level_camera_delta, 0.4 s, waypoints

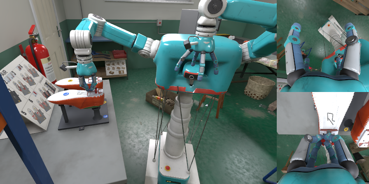R -215 331 589, 0 100 1, 50 0 87, 5, tips 0 -9 122, 10 0 123, 0 10 123, -9 0 122. L 228 209 531, 0 100 0, -99 0 16, 126, tips 0 73 123, 73 0 123, 0 -73 123, -73 0 123. Base. Camera 535, 1 51 86, 100 -2 0

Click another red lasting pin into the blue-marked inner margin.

R500506500499501501495t500510495i484500491m501485491r514500492 L500500501 B500500500
